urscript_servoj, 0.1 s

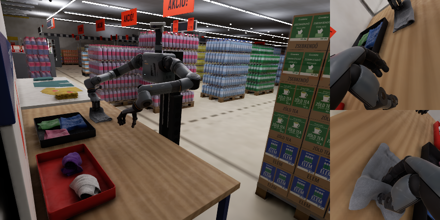R joints 36 53 -46 98 85 -68 -51, 536 -176 59, -1 -13 -99, 2 99 -13, 8, tips 18 37 122, 25 61 124, 6 62 123, -14 59 121. L joints 9 74 -19 101 109 -53 -57, 514 344 95, 6 -12 -99, -48 87 -13, 52, tips 17 -13 124, 27 -81 125, 6 -81 125, -16 -81 121. Torso joints 703. Base. Camera 1034 1365 537, -59 -75 -29, -79 61 4
servoj([0.6312, 0.9210, -0.7951, 1.7047, 1.4848, -1.1928, -0.8929]) # right
rq_move(234) # right
set_thumb([0.018, 0.037, 0.122]) # right
set_index([0.025, 0.061, 0.124]) # right
set_middle([0.006, 0.062, 0.123]) # right
set_ring([-0.014, 0.059, 0.121]) # right
servoj([0.1514, 1.2835, -0.3341, 1.7545, 1.9010, -0.9330, -1.0027]) # left
rq_move(118) # left
set_thumb([0.017, -0.013, 0.124]) # left
set_index([0.027, -0.081, 0.125]) # left
set_middle([0.006, -0.081, 0.125]) # left
set_ring([-0.016, -0.081, 0.121]) # left
set_torso([0.703])
set_base([0.000, 0.000, 0.0000])

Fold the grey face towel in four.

servoj([0.6879, 0.9063, -0.8414, 1.7358, 1.4145, -1.2460, -0.7973]) # right
rq_move(255) # right
set_thumb([0.019, 0.046, 0.119]) # right
set_index([0.024, 0.055, 0.122]) # right
set_middle([0.006, 0.060, 0.122]) # right
rq_move(117) # left
set_middle([0.006, -0.080, 0.125]) # left
set_base([0.000, 0.000, 0.0003])
